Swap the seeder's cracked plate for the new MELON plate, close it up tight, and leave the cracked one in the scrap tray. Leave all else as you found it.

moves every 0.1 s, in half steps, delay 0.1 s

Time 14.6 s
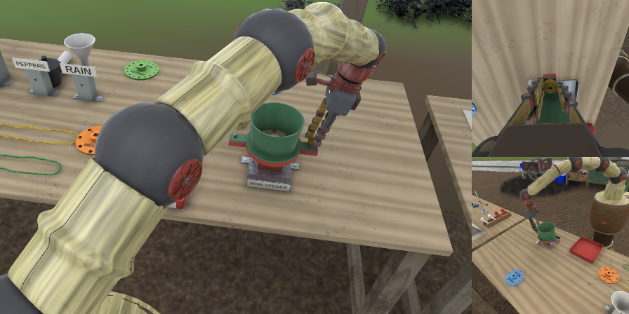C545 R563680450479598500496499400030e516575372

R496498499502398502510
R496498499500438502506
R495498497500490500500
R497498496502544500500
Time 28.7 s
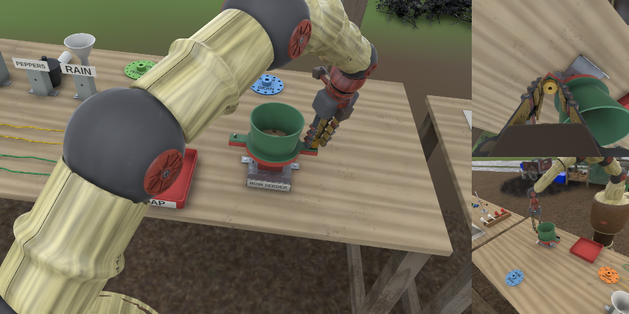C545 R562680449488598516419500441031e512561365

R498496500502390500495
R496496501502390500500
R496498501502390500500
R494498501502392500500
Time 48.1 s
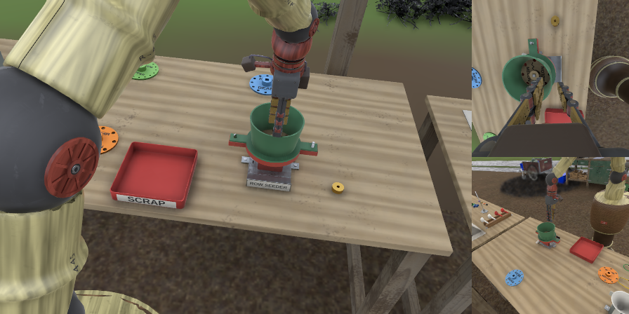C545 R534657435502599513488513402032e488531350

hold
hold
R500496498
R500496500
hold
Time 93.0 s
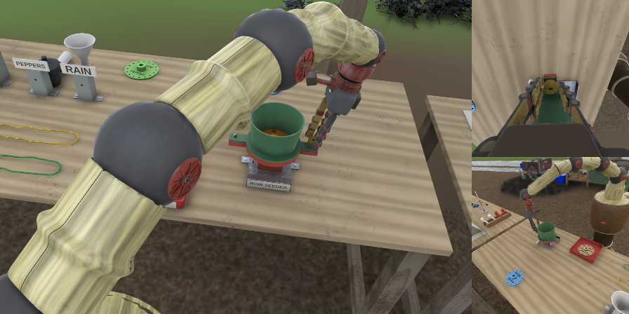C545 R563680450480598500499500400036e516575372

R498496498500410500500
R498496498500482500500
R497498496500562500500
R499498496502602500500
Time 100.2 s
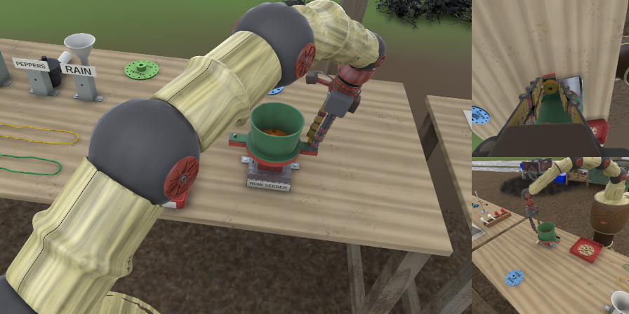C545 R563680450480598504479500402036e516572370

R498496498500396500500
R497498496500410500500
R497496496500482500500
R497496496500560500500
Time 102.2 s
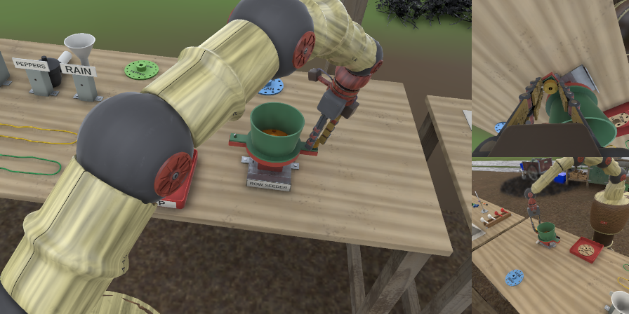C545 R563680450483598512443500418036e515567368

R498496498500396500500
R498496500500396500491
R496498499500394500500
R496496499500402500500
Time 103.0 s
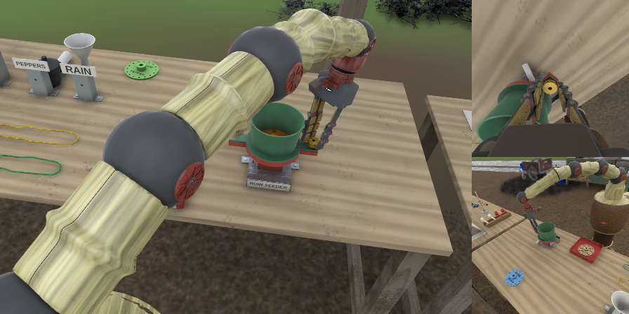C545 R563680450484598487561500421030e515583377

hold
R497496496502500500495
hold
hold
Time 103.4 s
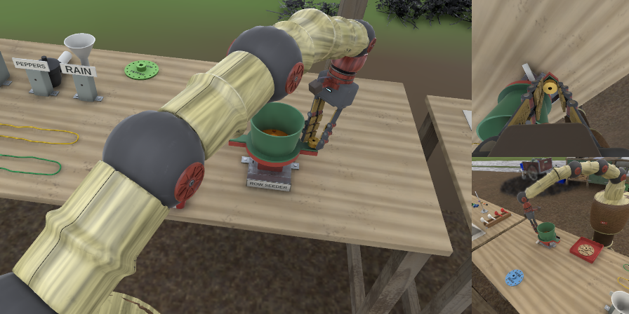C545 R563680450484598487561500421030e515582377

hold
hold
hold
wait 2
R497496494500544500500
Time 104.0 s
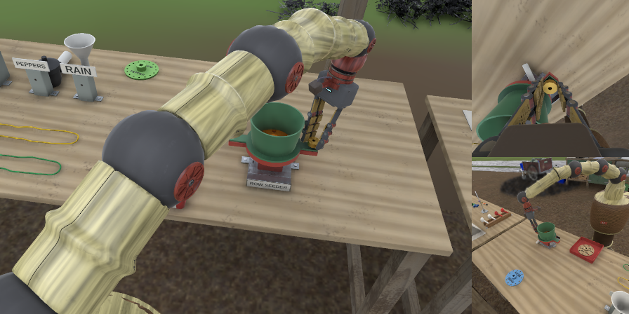C545 R563680450484598487561500421030e515582377

R497496494500588500500
R499496494500606500500
R497496494500608500500
R497496494500608500500
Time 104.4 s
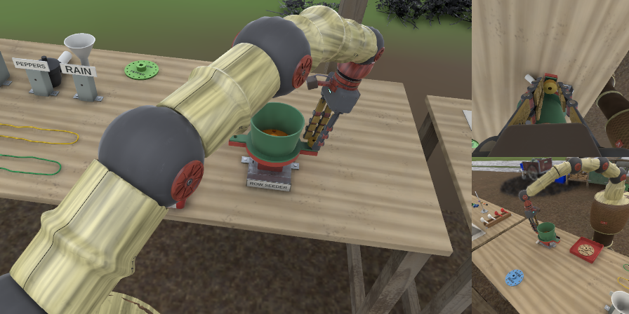C545 R563680450479598499504500400030e516577373

R497496494500606500500
R497496496498606500500
R497496496498608500500
R497496496498608500500
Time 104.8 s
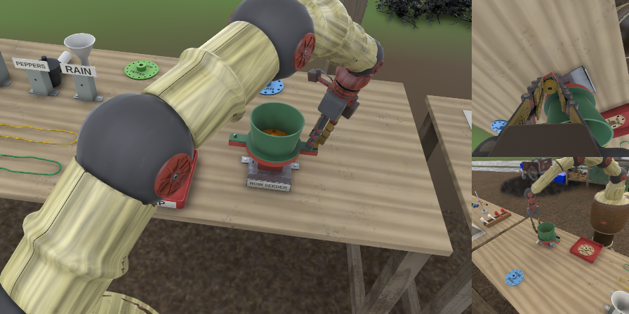C545 R562680449485598515431500427030e515566367

R497496496500598500510
R497494496500558500506
R500494498498510500500
R500494498498456500500
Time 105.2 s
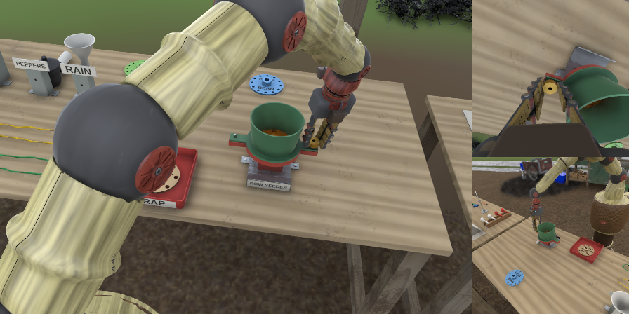C545 R562680449495598520403500474030e510558364

R502496498500414500500
R500496498500396500500
R498496500500394500500
R496494501500394500500
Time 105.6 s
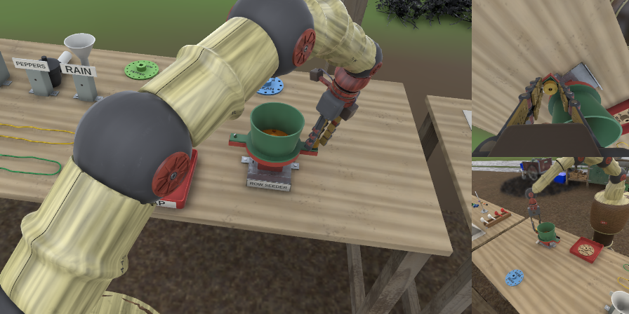C545 R563680449484598513435500424036e514564366

R496496499500394500500
R498496498500394500500
R498496498500394500490
R496498499500394500500
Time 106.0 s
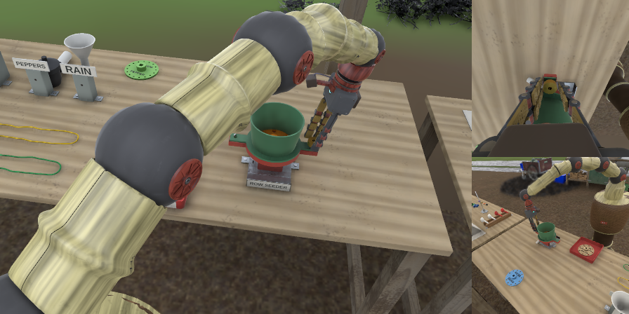C545 R563680450480598498509500400036e516575372

R496498499500410500500
R498496498500484500500
R499494496500562500500
R501494492500600500500
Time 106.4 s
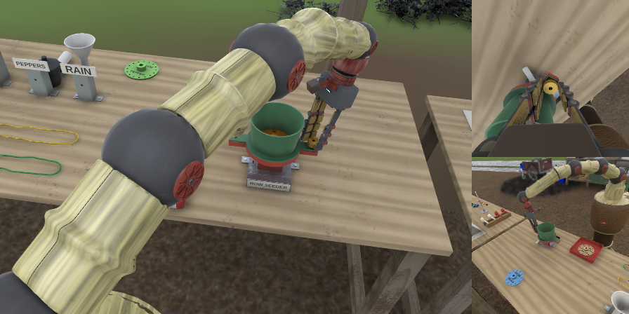C545 R563680450482598491542499409031e515581376

R497494492502608500500
R495494495500608500500
R495494495500608500500
R495494497500608500500
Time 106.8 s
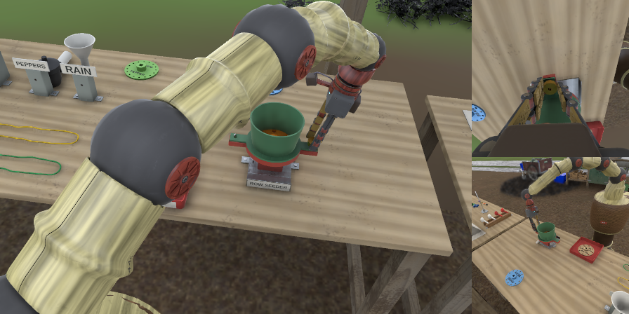C545 R563681450481598507466500406030e516571370

R495494497500608500500
R495494497500608500500
R496494499500600500510
R498494498500560500505
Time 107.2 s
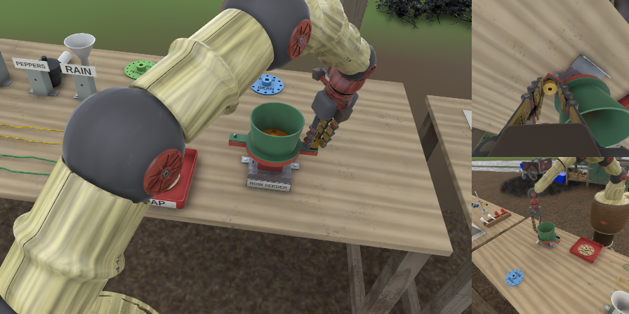C545 R562681449492598519409500459030e512561365

R498492498500510500500
R500494500500454502500
R502494500500414502500
R500494500500396500500
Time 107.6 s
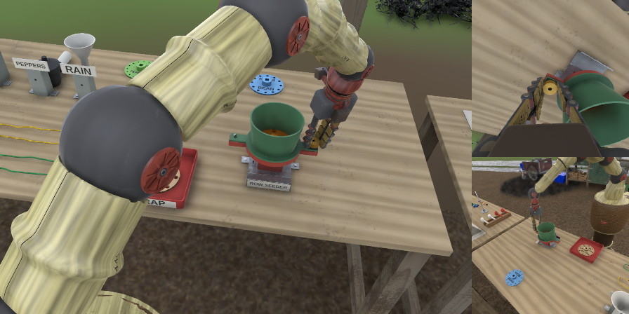C545 R562681449490598518411499454030e511560365

R500494500502394500500
R498494500502394500500
R498498498502394500500
R498496498500394500500
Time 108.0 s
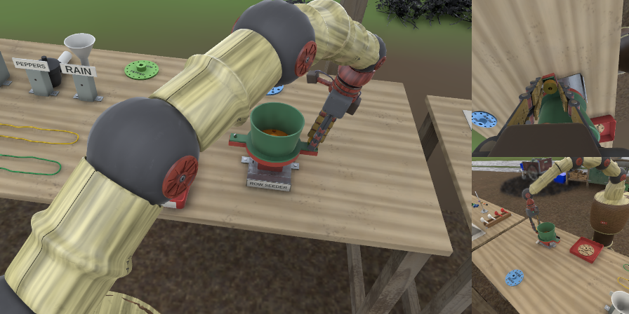C545 R563680450480598506469500405035e516569369

R498496498500394500491
R496496499500394500500
R496498499500410500500
R495498495500482500500
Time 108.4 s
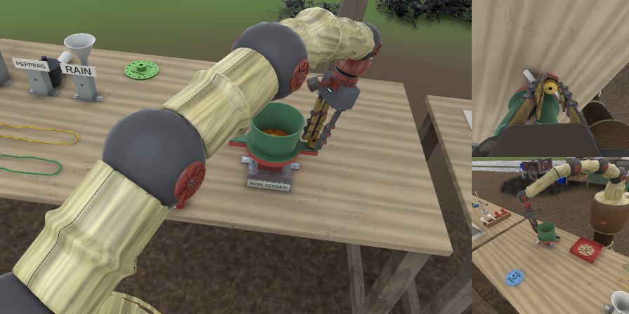C545 R563680450481598490545500411030e516580375

R497498492500562500500
R499498492502602500500
R497498492500610500500
R497498492498610500500
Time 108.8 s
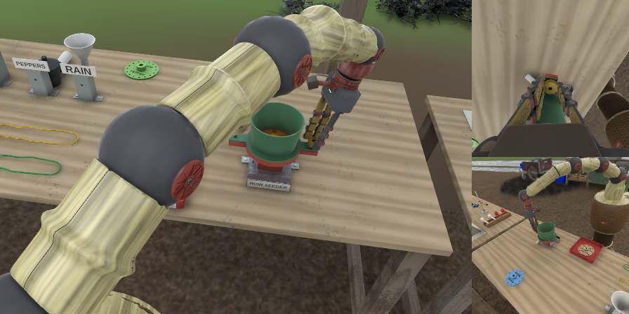C545 R563680450479598500505501400029e516577373

R495498495498610500500
R495498495498610500500
R495498495498610500500
R495498497498608500500
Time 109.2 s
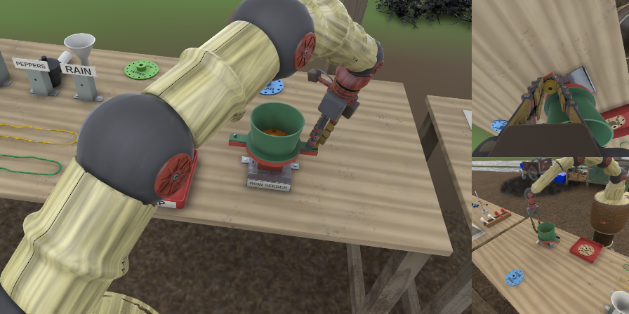C545 R563680449485598515432501427029e514566367

R495496497498600500510
R495496497500560502506
R498496498500516502500
hold
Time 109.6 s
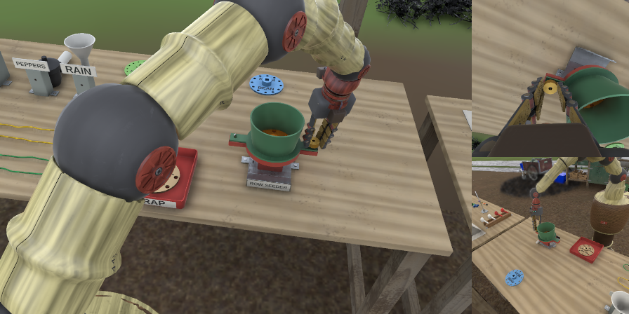C545 R562680449495598520403500475030e510558364

hold
hold
hold
hold
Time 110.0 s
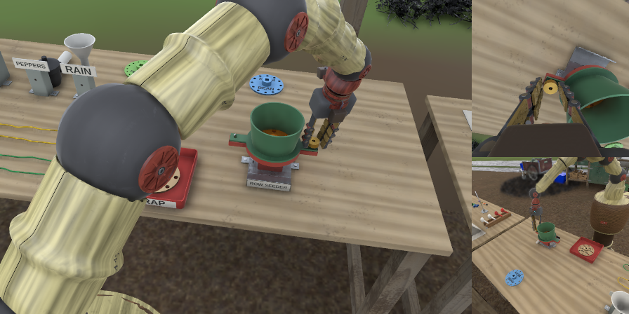C545 R562680449494598520404500474036e511558364

hold
hold
hold
R498496498500456500500
R500496498500414500500
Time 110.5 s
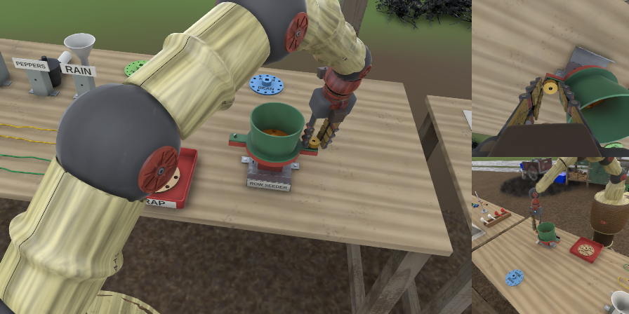C545 R562680449493598520405500470036e511558364

R502498498500396500500
R500498500500394500500
R498496500500394500500
R496496499500394500500
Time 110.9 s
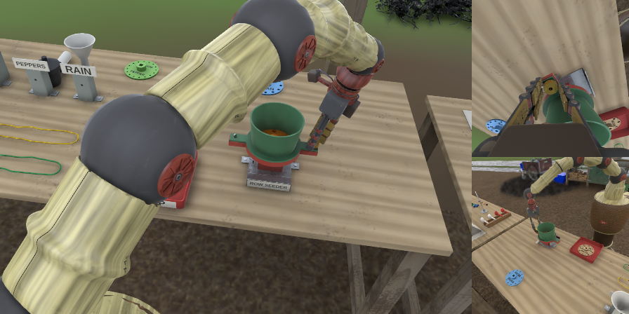C545 R563680450482598510452500412036e515567368

R496496499500396500500
R498496498500396500491
R498496498500394500500
R498498498500408500500
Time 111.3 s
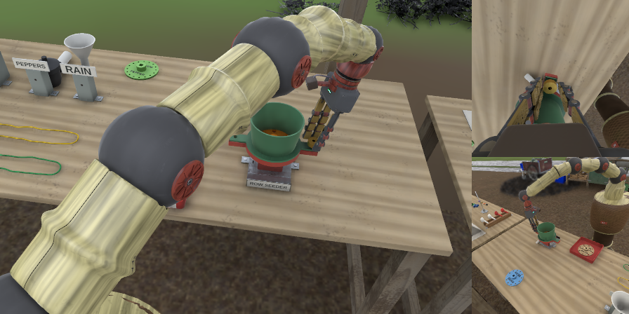C545 R563680450480598494528500404036e516577373

R496496499500482500500
R497496496500562500500
R499494494502602500500
R499494494500608500500
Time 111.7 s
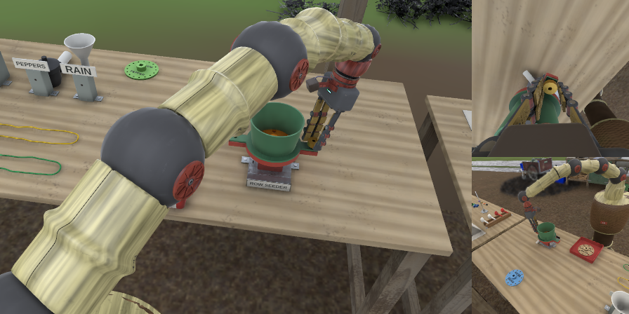C545 R563681450480598495525500403030e516579375

R497494494500610500495
R497494494500610500500
R497494496500608500500
R497494496500608500500
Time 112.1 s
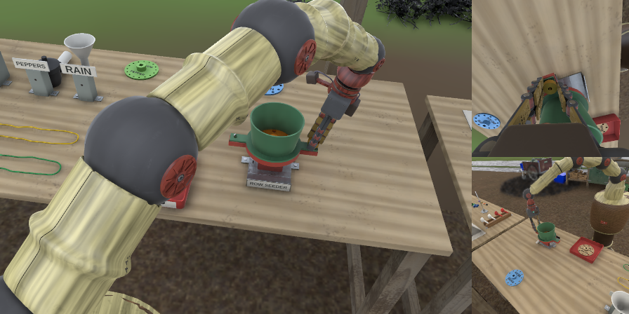C545 R562681450482598511448500415030e515569369

R497494496500608500500
R497494496500600500510
R497494496500560500506
R499492496500510500500
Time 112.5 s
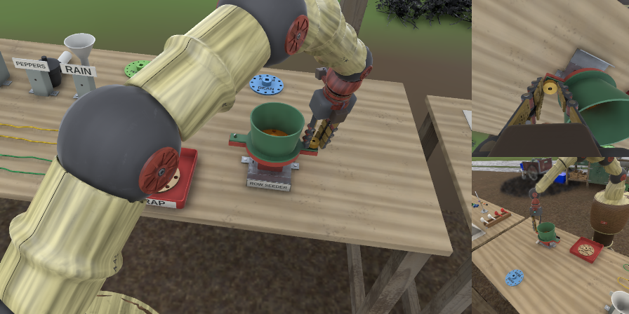C545 R562681449494598520404500472030e511559365

R500494498500454500500
R500496498500414500500
R498498498498398500500
R498496500500394500500
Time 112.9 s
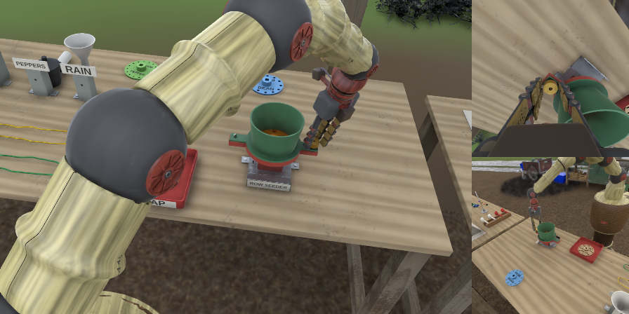C545 R563680449487598516422500437036e513562365

R498496500500394500500
R498496498500394500500
R498496498500396500500
R498496498500396500490
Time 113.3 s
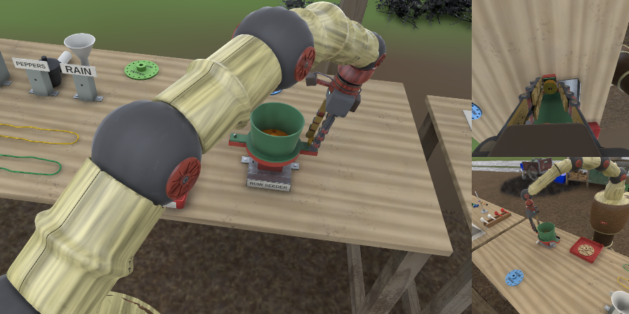C545 R563680450480598502489500401036e516572370

R496496499500394500500
R496496499500408500500
R498496498500482500500
R497496496500562500500
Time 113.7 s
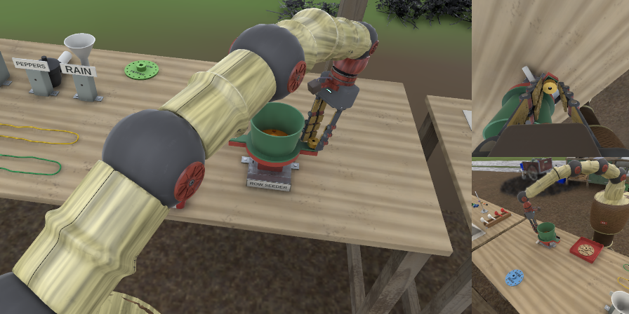C545 R562680450482598489553500415032e515581376

R499496494500602500500
R499496494500610500500
R499496494500610498495
R497496494500610498500
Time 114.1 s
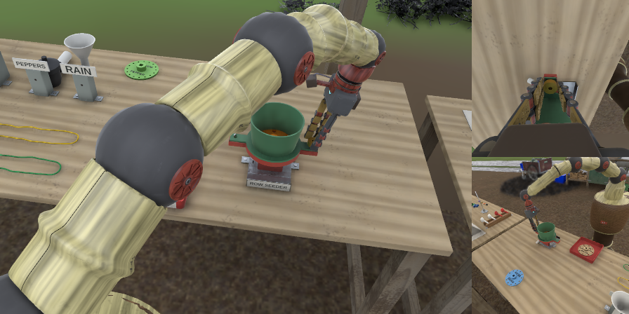C545 R563681450479598504485500401031e516575372

R497496494500610500500
R497496494498608500500
R497494494498608500500
R497494496500602500510
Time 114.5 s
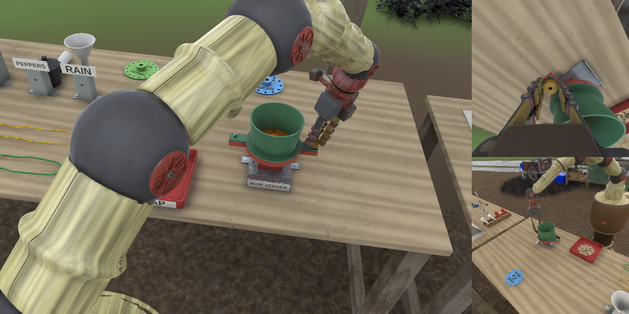C545 R562681450488598517419500441031e513563366

R497494496500560502505
R497494496500510502500
R500494498498456500500
R500494498498416500500
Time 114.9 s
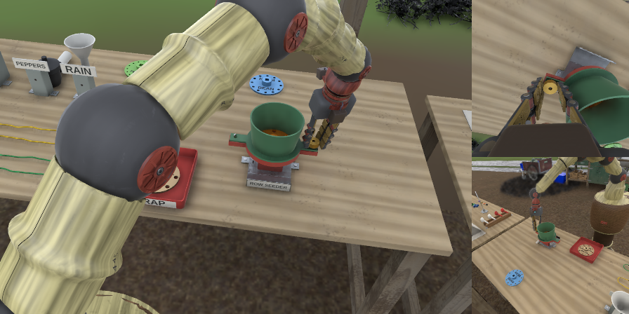C545 R562681449493598520405500469031e511559364

R500496498500398500500
R498498498500394502500
R498496500500394500500
R498496500500394500500
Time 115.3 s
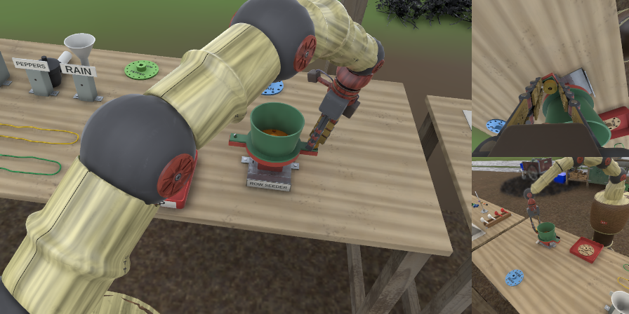C545 R563680450482598510452500412036e515567368

R498496498500394500500
R498496498500394500490
R496496499500396500500
R496498499500402500500
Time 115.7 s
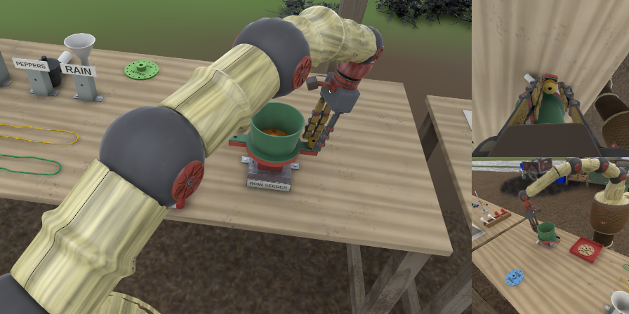C545 R563680450480598494528500404036e516577373

R496496499500438500500
R498496498500478500500
hold
hold
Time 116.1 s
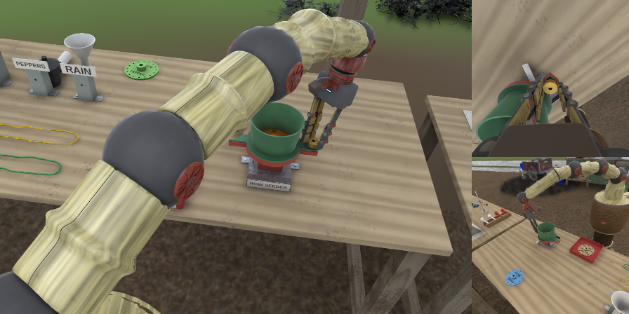C545 R562681450484598487561500421030e515582377

hold
hold
R499496494500544500500
R499496494500588500500
R499496494502606500500
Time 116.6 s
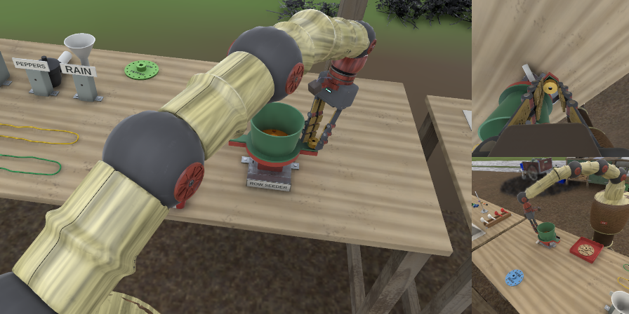C545 R562681450482598489551500414030e515582376

R499496494500608498500
R499496494500608498500
R499494494498608498500
R499494494498610500500
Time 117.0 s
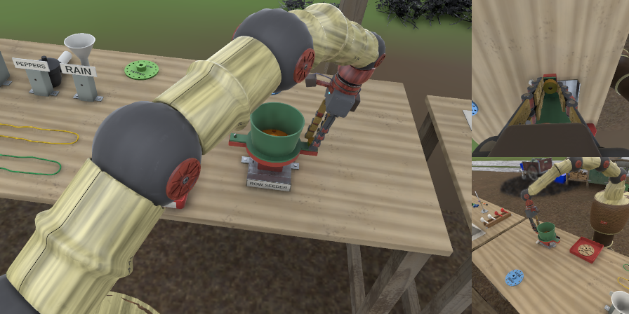C545 R562681450480598506475501403029e516572370

R499494494498610500500
R497494494498608500500
R497494494498600498510
R497494494500560500506
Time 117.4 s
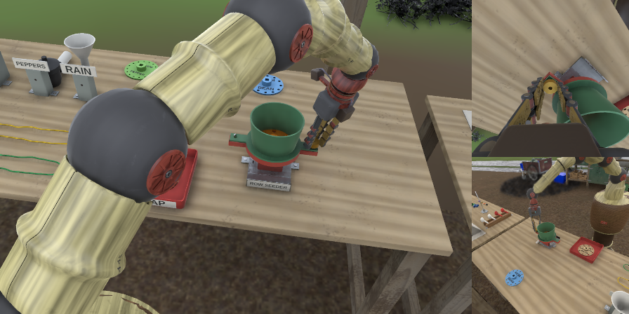C545 R562681450489598518413500450029e512561365

R499494494500510500500
R499494496498456500500
R498496500498416500500
R498498502498398500500
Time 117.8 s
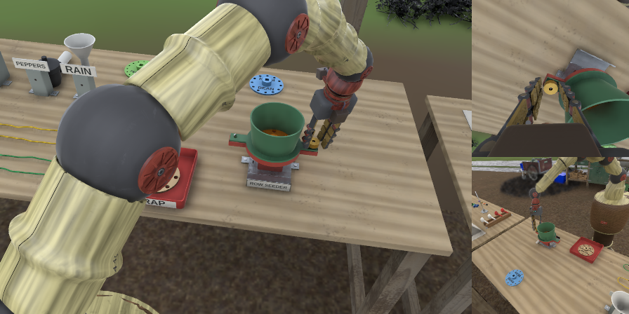C545 R563680449492598519408500461040e512560365

R498498500500396500500
R498496498500396502500
R498496498500394502500
R498496498500394500500
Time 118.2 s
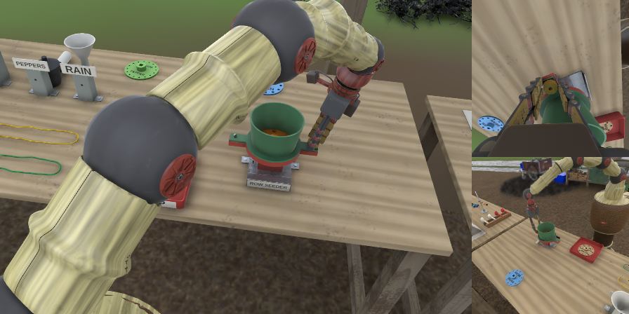C545 R563681450481598508460500408035e516570369

R498496498500394500491
R496496501500394500500
R496496499500410500500
R497496496500484500500
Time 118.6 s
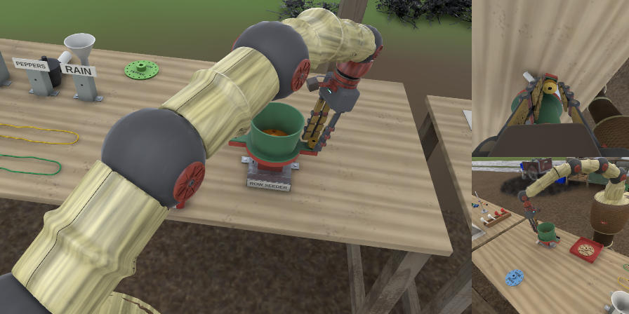C545 R563681450481598492537500407036e516580375

R499496496502562500500
R499496494502600500500
R499496494500608500500
R497496494500610500495
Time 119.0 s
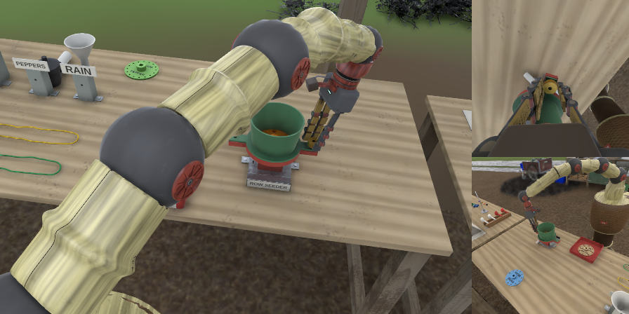C545 R563681450479598497515500401030e516577373

R497496494500610498500
R497496496500610498500
R497494496500610500500
R497494496500610500500
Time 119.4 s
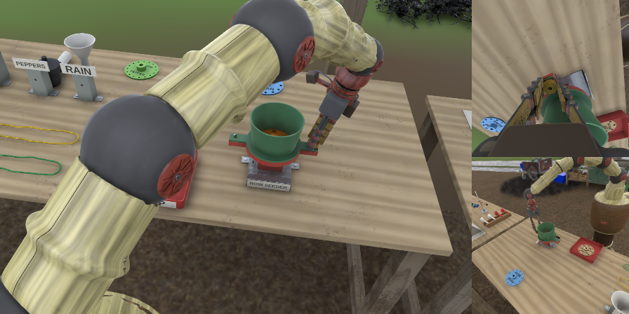C545 R562681450484598513440501420030e514566367

R497494496500600500510
R497494496500560500506
R499494496500510500500
R501494496500454500500
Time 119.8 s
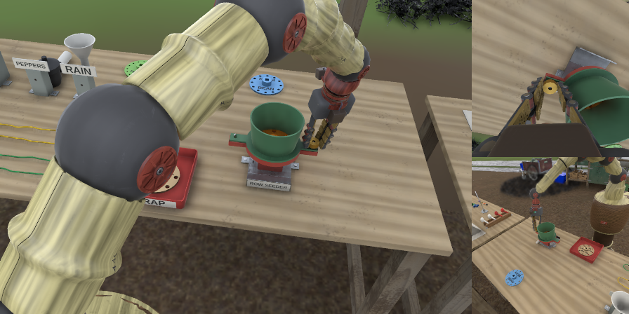C545 R562681449495598520403500474030e510559365

R500494498500414502500
R498496500500398502500
R498498500500396500500
R498498498500394500500
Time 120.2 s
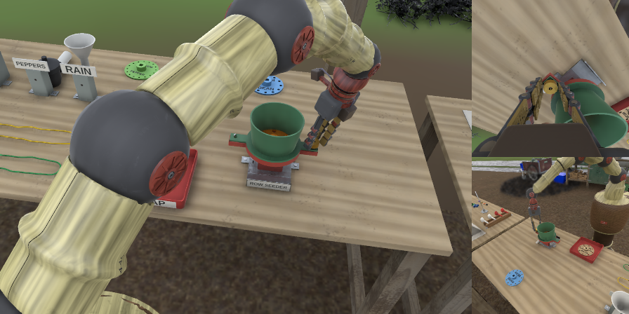C545 R563680449487598516422500437036e514564367

R498496498500394500500
R498496498500394500500
R498496500500394500490
R496496499500396500500
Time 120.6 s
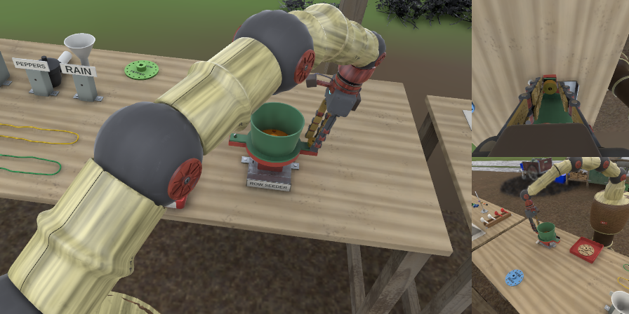C545 R563681450479598500499500400036e516575372

R496496499500410500500
R497496496500482500500
R497496494500562500500
R497496492500602500500
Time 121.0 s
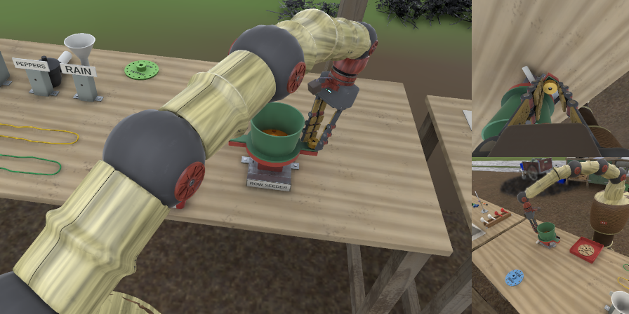C545 R563681450482598490549500413030e515581376

R497496492500608500500
R495496495500610500500
R495496495500610500500
R495496497500610500500
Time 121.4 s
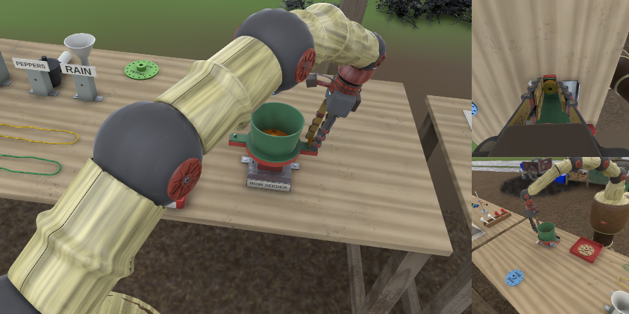C545 R563681450480598506475500403030e516572370

R495496497500608500500
R496496499500608500500
R496496499500600500510
R498494498500560502506
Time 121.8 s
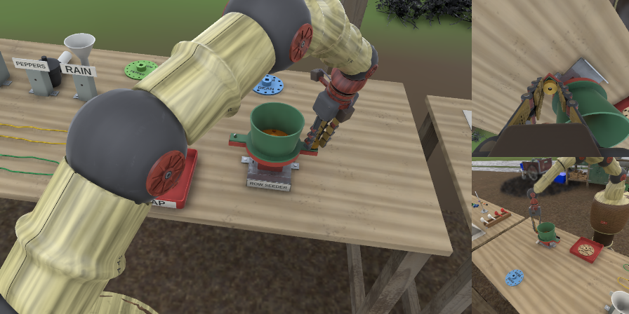C545 R562681449490598518413501451030e512561365

R498494498500516502500
hold
hold
hold
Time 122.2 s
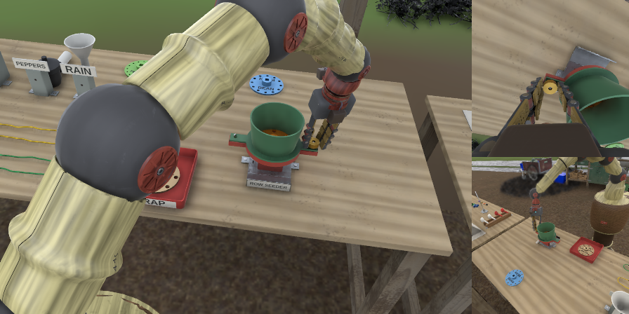C545 R562681449494598520403500474036e511559365

R497494496
hold
hold
hold
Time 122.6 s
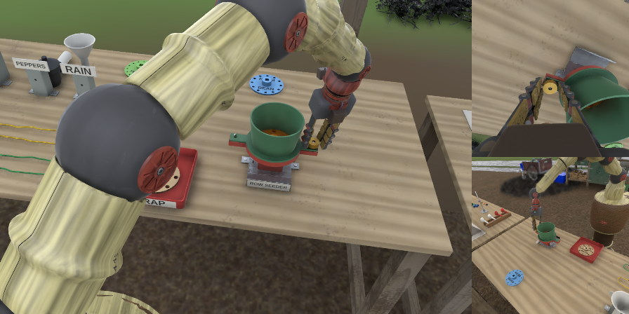C545 R562681449494598520404500474036e511558364

hold
R498496498500456500500
R500496498500412500500
R502498500500396500500
R500498500500396500500
